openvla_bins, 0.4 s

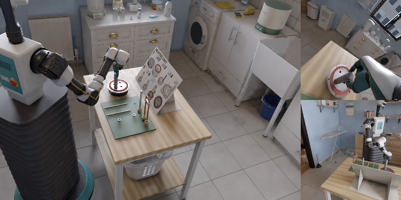R -231 -175 1796, -9 75 65, -31 -65 70, 10, tips 12 29 124, 16 63 126, 7 45 70, -10 41 62, -22 41 56. Base. Camera 1233, 9 -75 -65

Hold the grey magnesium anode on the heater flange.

128 128 128 128 128 128 45 124 115 130 128 140 130 128 128 128 128 128 128 128 128 128 128 128 128
